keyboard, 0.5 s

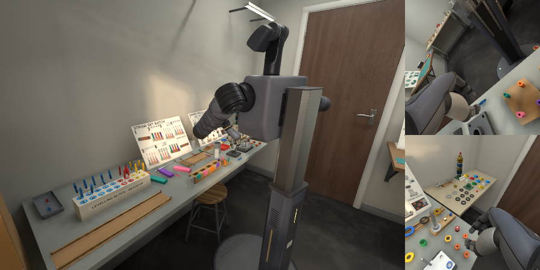R 461 380 1487, -39 90 18, 41 0 91, 5, tips 15 32 125, 15 61 125, 7 43 74, -10 40 66, -21 39 59. L 229 500 1211, 11 98 14, -75 -1 66, 6, tips 15 -32 124, 16 -62 125, 7 -43 74, -10 -40 66, -21 -39 59. Base. Camera 603, 0 32 95, 100 -1 0

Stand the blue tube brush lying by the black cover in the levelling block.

L> d31 f9 w2 k1 q1
